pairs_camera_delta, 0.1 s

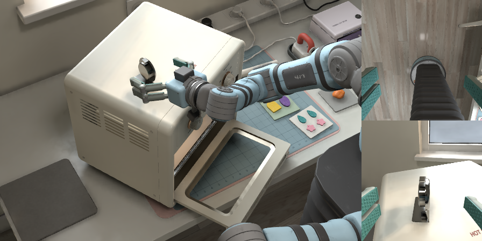R -63 -114 1443, -66 -34 67, 74 -48 47, 120. L 83 322 962, 0 65 76, -51 -66 56, 120. Camera 2195, 1 -65 -76

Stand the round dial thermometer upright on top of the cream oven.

R: position x=+21 y=+14 z=-27 rotation rx=-1.3 ry=-3.8 rz=+0.0 | L: position x=+0 y=+0 z=+0 rotation rx=+0.0 ry=-0.1 rz=+0.1
